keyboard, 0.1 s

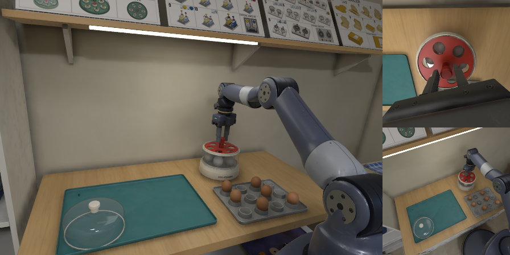R 168 370 1062, 0 100 1, 78 0 62, 37. Base. Camera 540, 2 29 96, 100 -7 0

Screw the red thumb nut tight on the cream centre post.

> q13
